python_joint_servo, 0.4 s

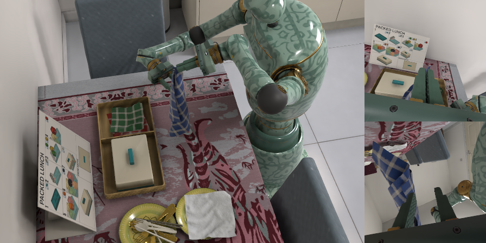R joints 56 18 -39 73 157 -109 -44, 484 -10 192, -46 88 -10, -88 -47 -1, 34. L joints 153 43 -105 140 -150 96 -108, 484 137 455, 94 -6 -34, -5 -100 4, 2. Torso joints 251. Base. Camera 675 1277 1629, -10 -61 -79, -98 19 -1
right.servo_j([0.981, 0.306, -0.676, 1.272, 2.745, -1.897, -0.769])
right.gripper.move(0.034)
left.servo_j([2.669, 0.748, -1.829, 2.437, -2.611, 1.680, -1.877])
left.gripper.move(0.002)
torso.move(0.251)
base.move(0.000, 0.000, 0.000)

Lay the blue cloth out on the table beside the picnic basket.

right.servo_j([0.956, 0.332, -0.650, 1.306, 2.717, -1.856, -0.772])
left.servo_j([2.693, 0.685, -1.929, 2.487, -2.828, 1.777, -1.797])
left.gripper.move(0.000)
